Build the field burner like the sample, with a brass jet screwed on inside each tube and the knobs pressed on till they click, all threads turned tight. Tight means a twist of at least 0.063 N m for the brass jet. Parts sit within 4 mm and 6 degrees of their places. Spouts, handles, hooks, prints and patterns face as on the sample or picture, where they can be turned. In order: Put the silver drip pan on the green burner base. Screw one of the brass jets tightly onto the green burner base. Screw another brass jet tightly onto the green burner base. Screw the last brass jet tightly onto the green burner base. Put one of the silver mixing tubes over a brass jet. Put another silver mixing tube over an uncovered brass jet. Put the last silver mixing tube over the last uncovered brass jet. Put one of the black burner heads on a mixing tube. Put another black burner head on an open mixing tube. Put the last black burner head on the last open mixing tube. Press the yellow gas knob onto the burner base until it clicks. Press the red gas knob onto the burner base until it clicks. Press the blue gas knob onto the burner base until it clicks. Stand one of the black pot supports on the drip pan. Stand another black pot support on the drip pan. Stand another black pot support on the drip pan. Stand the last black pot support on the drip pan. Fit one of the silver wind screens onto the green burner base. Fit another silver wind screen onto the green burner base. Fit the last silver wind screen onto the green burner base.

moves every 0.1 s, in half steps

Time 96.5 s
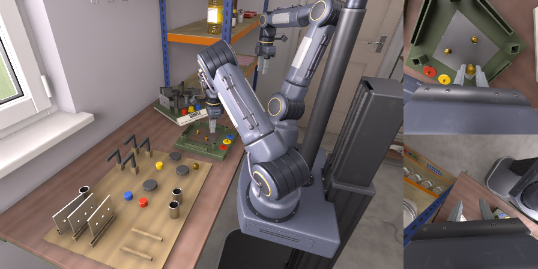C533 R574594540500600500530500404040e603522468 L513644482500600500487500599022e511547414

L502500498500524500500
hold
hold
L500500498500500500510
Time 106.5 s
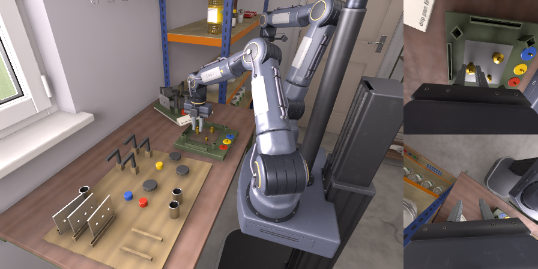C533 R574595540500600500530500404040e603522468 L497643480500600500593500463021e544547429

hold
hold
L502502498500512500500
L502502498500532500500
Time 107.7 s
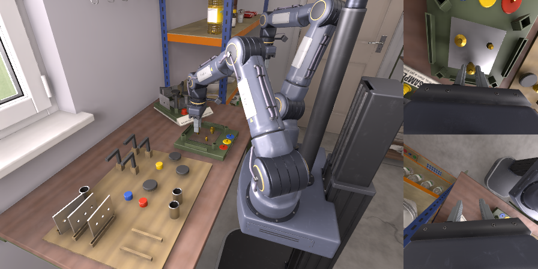C533 R574595540500600500530500404040e603522468 L497643480500600501462500407021e531543422

L502502496498614500500
L502502496498614500500
L502502496500614500500
L502502496500614500500e467506487
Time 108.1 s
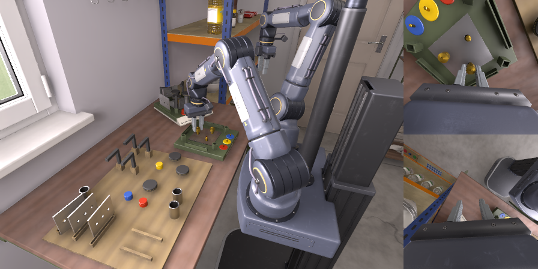C533 R574595540500600500530500404040e603522468 L497643480500600501406500465021e523543418

L502502496498616500500
L500502496498612500500
L500502496500614500500
L500502496500614500500
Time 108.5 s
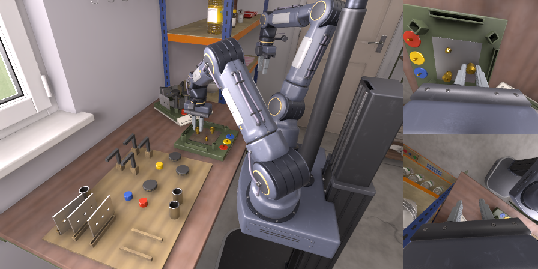C533 R574594540500600500530500404040e603522468 L497643480500600500411500545021e515545415

L500502496500614500500
L500502496500612500500
L500502496500612500500
L498502496500612500500
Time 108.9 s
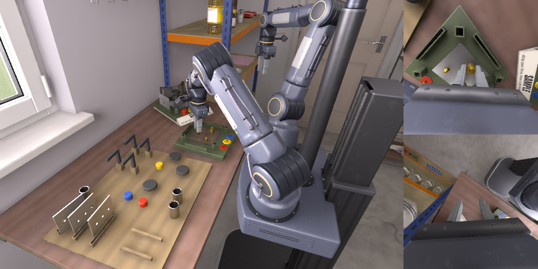C533 R574594540500600500530500404040e603522468 L497643480501600500473500596021e508548412

L498502496500614502500
L498502496500614502500
L498502498500614500500
L498502498500614500500
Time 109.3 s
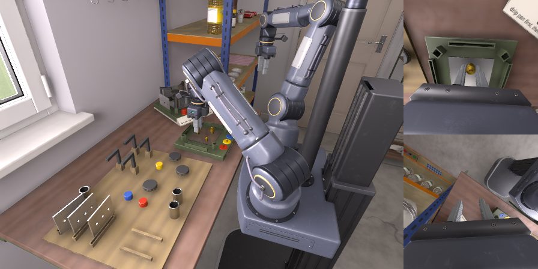C533 R574594540500600500530500404040e603522468 L497643480500600500552500585021e502551409

L498502498500614500500
L498502498500610500500
L498502498500584500500
L498502498500550502510
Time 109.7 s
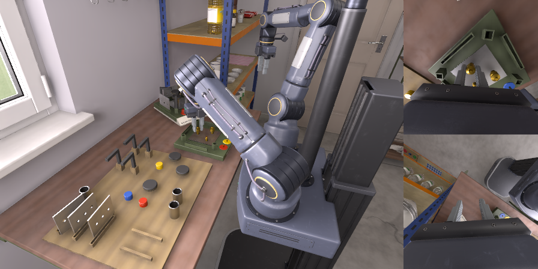C533 R574594540500600500530500404040e603522468 L497643480500600499594500534021e496555408

L498502498500520502508
L500502498500498500500
L500502498500470500500
L500502498500446500500
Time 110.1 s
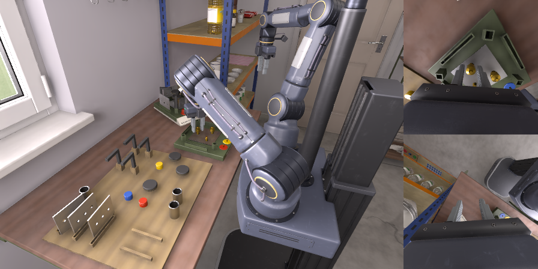C533 R574595540500600500530500404040e603522468 L497644480500600499591500542029e496556408

L500500498502418500500
L500498498502398502500
L502498498500386500500e535476512
L502498498500384500500
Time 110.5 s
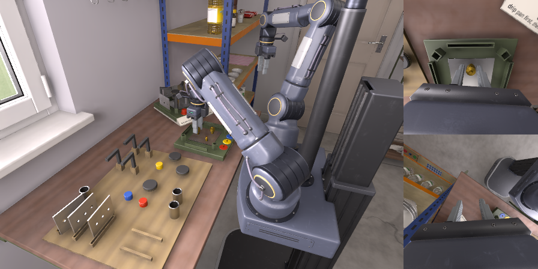C533 R574594540500600500530500404040e603522468 L497644480500600500538500592029e501552409

L500498498500384500500
L502498498500386500500
L500498498500386500500
L502498498500386500500
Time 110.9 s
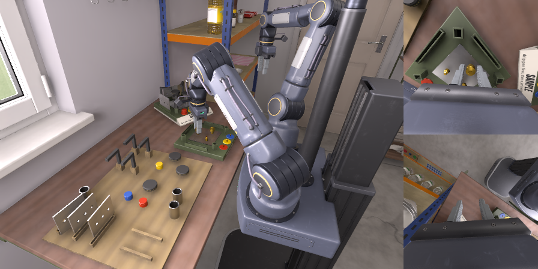C533 R574594540500600500530500404040e603522468 L497644480500600500457500590029e508548412

L502498498500388500500
L502498496500386500500
L500498496500384500500
L500498498500388500500
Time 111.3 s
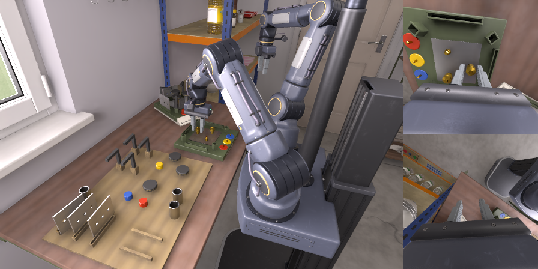C533 R574594540500600500530500404040e603522468 L497644480501600500404501529029e515545415

L500498498500388500500
L502500498500386500500
L502500498500386500500
L502498498500388500500
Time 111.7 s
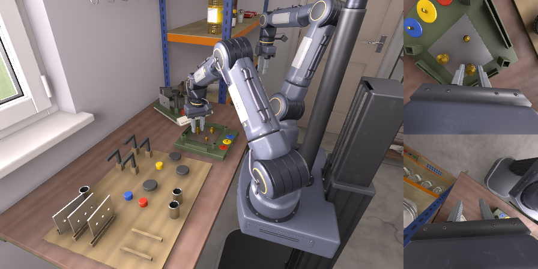C533 R574595540500600500530500404040e603522468 L497644480500600500414500449029e522544418

L502498498500388500500e545498520
L502500498500386500500
L502500498500386500500
L500498498500388500500
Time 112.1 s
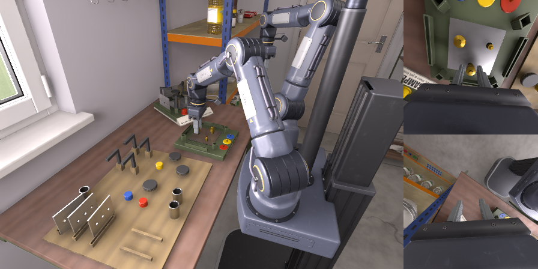C533 R574595540500600500530500404040e603522468 L497644480500600500480500402029e531544422

L500498498500386502500
L502498498500386502500
L502500496500386500500
L502498496500390500489
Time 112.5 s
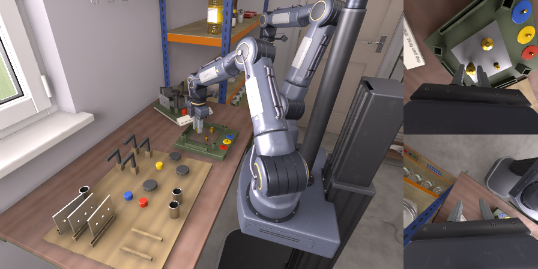C533 R574595540500600500530500404040e603522468 L497644480500600500560500420029e538546426

L500500498500408500500
L502498498502430500500
L502498496502462500500
hold
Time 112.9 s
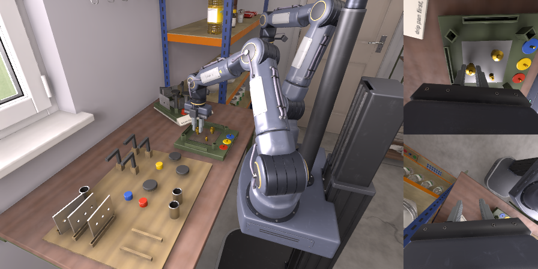C533 R574595540500600500530500404040e603522468 L497644480500600500588500452022e543547428

L500498498500498500494
hold
hold
hold
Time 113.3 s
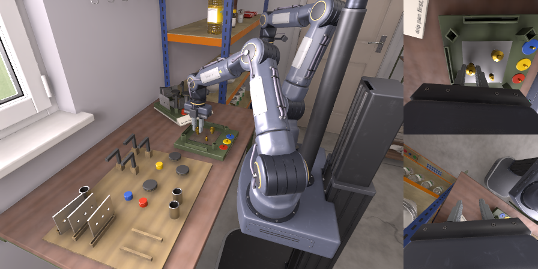C533 R574594540500600500530500404040e603522468 L497644480500600500588500452021e543547428

L500498498500514500500
L500498498500534500500
L502498498500566500500
L502498498500594502500
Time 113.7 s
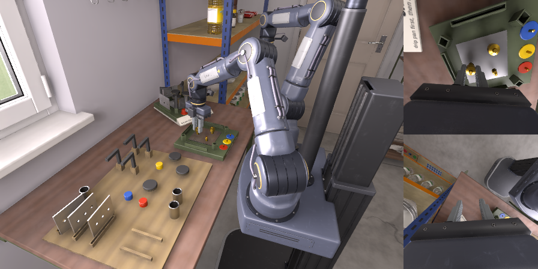C533 R574595540500600500530500404040e603522468 L497644480500600500565500424021e540546427

L502498498500610500500e471490485
L502498498500610500500
L502498498500612500500
L502498498500614500500
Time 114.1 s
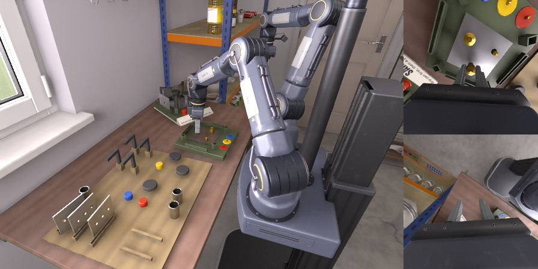C533 R574595540500600500530500404040e603522468 L497644480500600500490500401021e533544424

L502498498500612500500
L502498496500612500500
L502498496500614500500
L502498496500612500500
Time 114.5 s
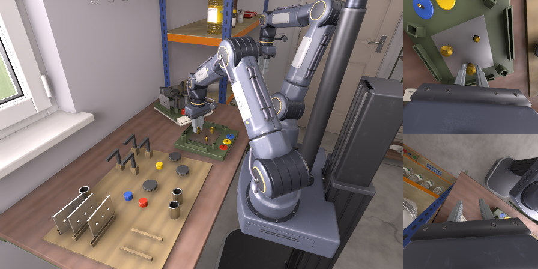C533 R574595540500600500530500404040e603522468 L497644480500600501420500440021e525544419

L502498496500614500500
L500498496498614500500
L500498496498614500500
L500498496500612500500
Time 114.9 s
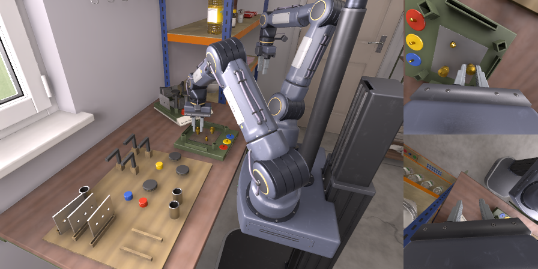C533 R574595540500600500530500404040e603522468 L497644480500600500402500519022e517545416

L500498496500614500500e471508487
L500498496500612500500
L500498496500614500500
L500498496500610502500
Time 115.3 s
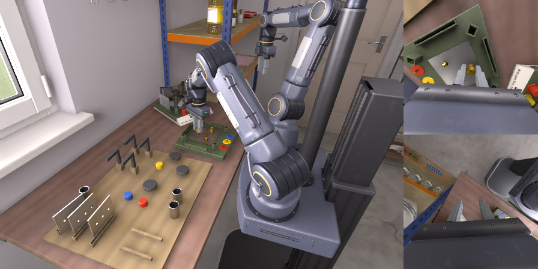C533 R574595540500600500530500404040e603522468 L497644480501600500448500585022e510547413

L500498496500614502500
L500498496500612500500
L500498498500612500500
L500498498500612500500
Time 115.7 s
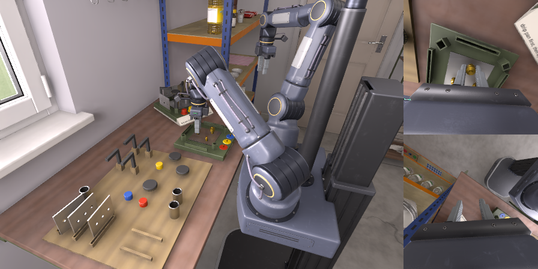C533 R574594540500600500530500404040e603522468 L497644480500600500527500596022e504550410

L500498498500614500500
L500498498500612500500
L500498498500614500500
L500498498500608500500
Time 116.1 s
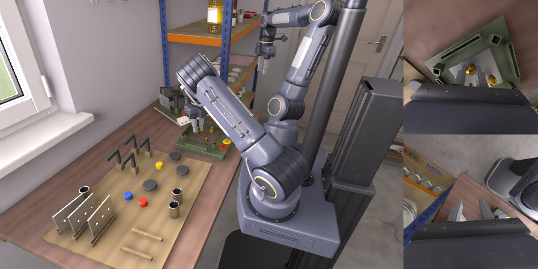C533 R574595540500600500530500404040e603522468 L497644480500600500589500546022e498554408

L500498498500582500500
L500498498500550500510
L500498498500518500508
L500498498500496500500
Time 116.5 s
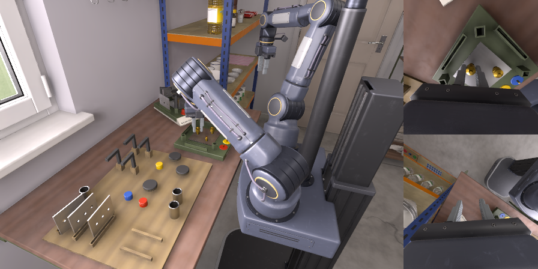C533 R574595540500600500530500404040e603522468 L497644480500600500598500517026e495557407

L500498498500480500500
L502500498500466500500
L504500498500434500500
L502498498500404500500
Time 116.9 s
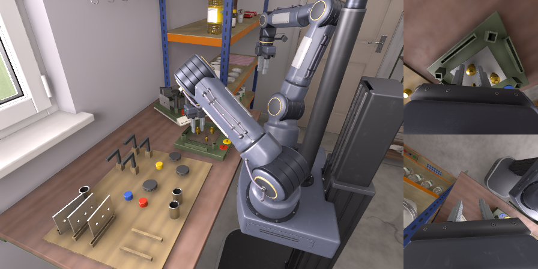C533 R574595540500600500530500404040e603522468 L497644480500600499586500551030e497555408

L502498498500390500500
L502498498500386500500
L502500496500388500500
L502498498500388502500
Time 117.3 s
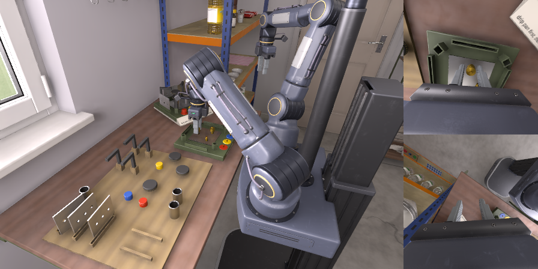C533 R574595540500600500530500404040e603522468 L497644480500600500521500598030e502551410

L502498498500388502500
L502498498500386500500
L500498496500388500500e535484514
L500498498502388500500
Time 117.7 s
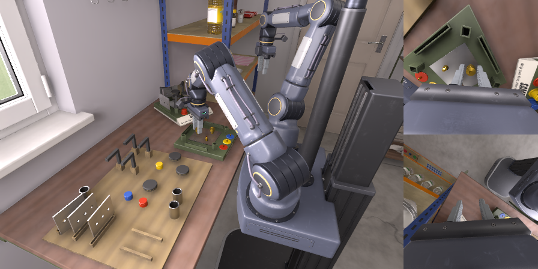C533 R574594540500600500530500404040e603522468 L497644480500600500442500581030e509548413

L502498498502388500500
L502498498500388500500
L502498498500390500500
L502498498500386500500
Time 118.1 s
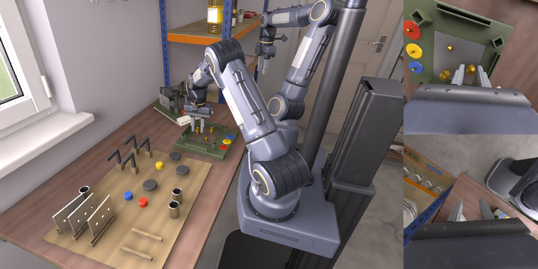C533 R574595540500600500530500404040e603522468 L497644480500600500401500512030e516545415

L500498498500388500500
L500498498500388500500
L502500498500386500500
L502500498500388500500e543498520
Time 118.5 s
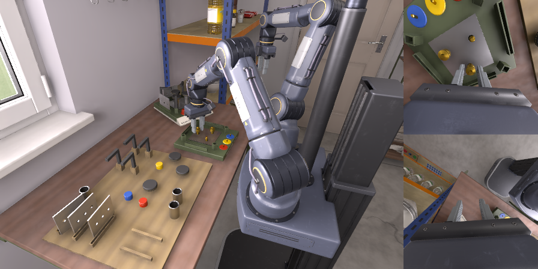C533 R574595540500600500530500404040e603522468 L497644480500600500424500434030e523544419

L502498498500388500500
L500498498500388500500
L500500496500388500500
L500500496502388500500
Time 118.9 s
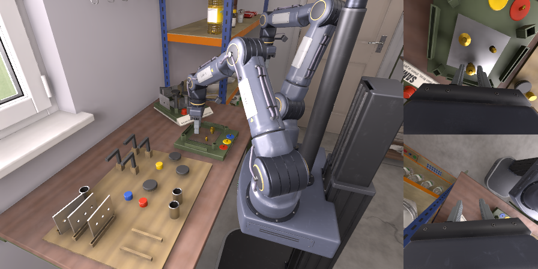C533 R574595540500600500530500404040e603522468 L497644480500600500496500400030e532544423

L502498498500388500500
L502498498500386500500
L502498498500386500500
L502500496500394500488
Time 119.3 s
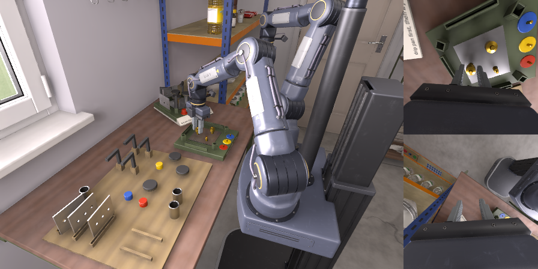C533 R574595540500600500530500404040e603522468 L497644480500600500571500430030e539546427

L502498498500420502500
L502498498500450502500
L500498498500478500500
L500500498500494500500
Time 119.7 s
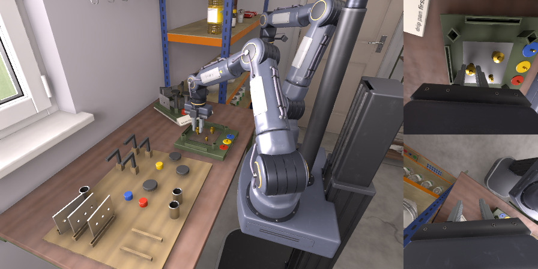C533 R574595540500600500530500404040e603522468 L497644480500600500590500456022e543547429

hold
hold
L500498496500500500493
L500498496500500500504
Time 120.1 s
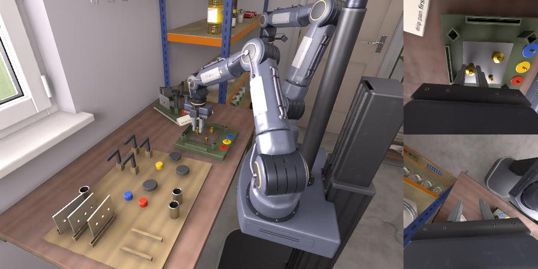C533 R574595540500600500530500404040e603522468 L497644480500600500590500456022e543547429

hold
hold
L500498498500514500500
L500498498500534500500e496498498
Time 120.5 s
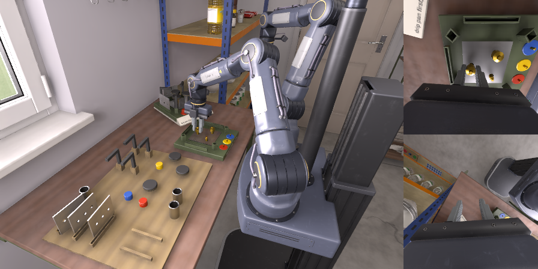C533 R574594540500600500530500404040e603522468 L497644480500600500587500450022e543547429

L500500498500566500500
L500500498500596500500
L500500498500610500500
L500500498500614500500
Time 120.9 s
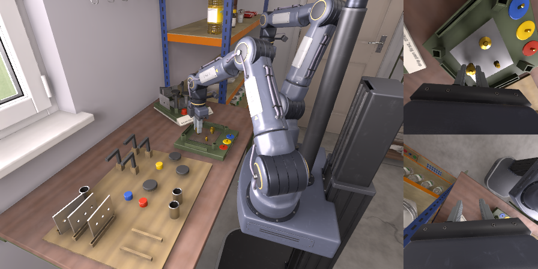C533 R574595540500600500530500404040e603521468 L497644480500600500535500406022e538545426

L500500498500614500500
L500500498500612500500
L500500498500610500500
L500500498500614500500
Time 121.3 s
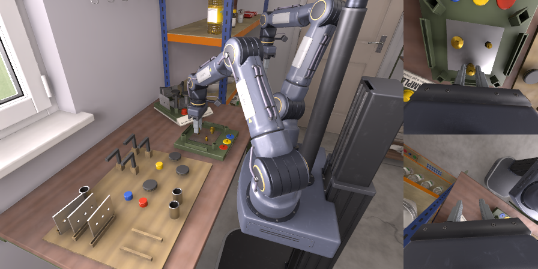C533 R574595540500600500530500404040e603521468 L497644480500600500454500411022e529544422

L500500498500612500500
L500498498500610500500
L500498498500612500500e469504487
L500498498500614500500
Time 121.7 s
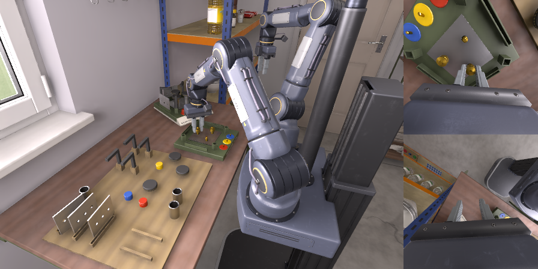C533 R574595540500600500530500404040e603522468 L497644480500600500404500472022e521544418

L500498498500612500500
L500498498500614500500
L500498498500610502500
L500498498500612502500
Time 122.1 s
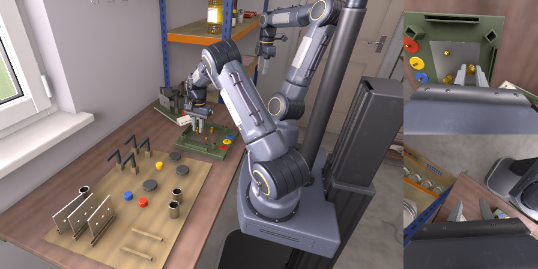C533 R574594540500600500530500404040e603522468 L497644480500600500415500553022e514546415

L500498498500612500500
L500498498500612500500
L500498498500612500500
L500498498500610500500
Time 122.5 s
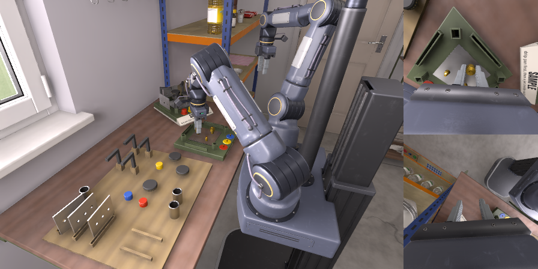C533 R574594540500600500530500404040e603522468 L497644480500600499482501598022e507549412

L500498498500612500500
L500500498500610500500
L500500498500614500500
L500500498500612500500
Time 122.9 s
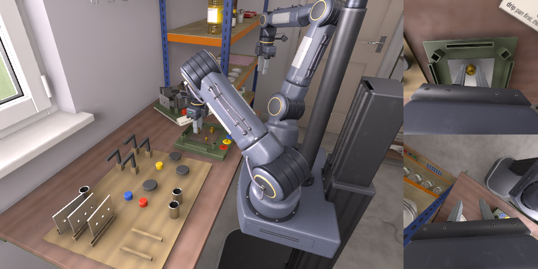C533 R574594540500600500530500404040e603522468 L497644480500600499560500580022e500552409

L500500498500612500500
L500500498500606500500
L500498498500580500500
L500498498500548500510
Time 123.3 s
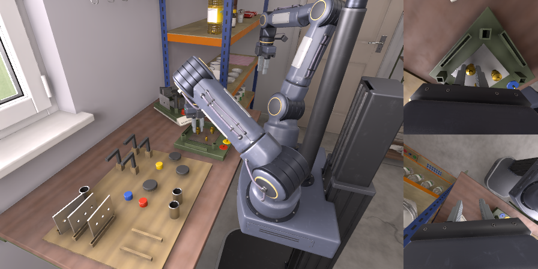C533 R574595540500600500530500404040e603522468 L497644480500600499597500526022e495556408

L500498498500518500508
L500498498500496500500
L500498498500472500500
L500498498500448500500
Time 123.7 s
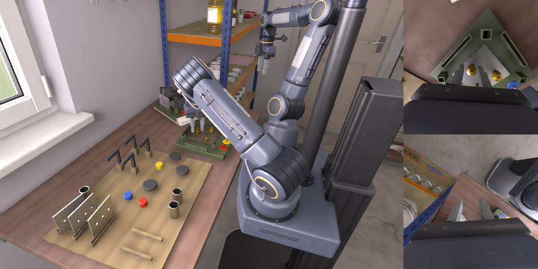C533 R574595540500600500530500404040e603522468 L497644480500600500594500534030e495556408

L504500496500420500500
L504500496500398500500
L504500498500388500500
L502498498500384500500
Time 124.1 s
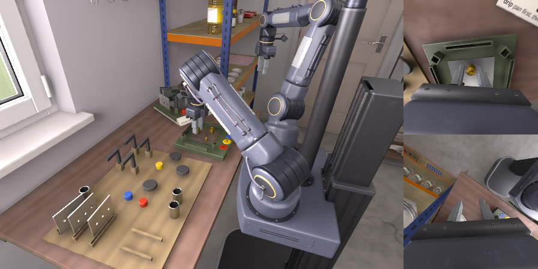C533 R574595540500600500530500404040e603522468 L497645480500600499546500589030e500553409

L502498498500386500500
L502498498500388500500
L500498498500386502500e539480514
L500498498500386502500
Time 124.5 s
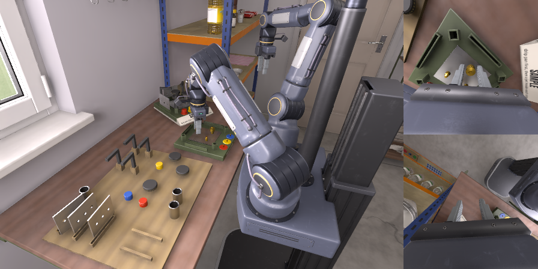C533 R574595540500600500530500404040e603522468 L497644480500600500466500594030e506549412

L502498498500386500500
L502498496500386500500
L502498498500388500500
L502498498502386500500
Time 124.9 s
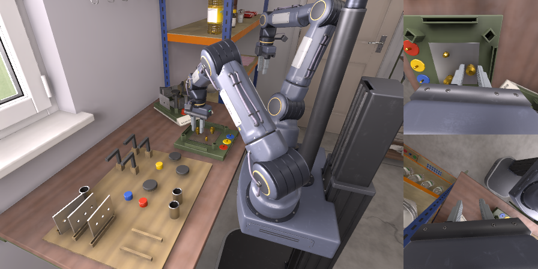C533 R574594540500600500530500404040e603522468 L497644480500600500407500538030e514546415

L500498498502386500500
L500498498500388500500
L502500498500386500500
L502500498500386500500
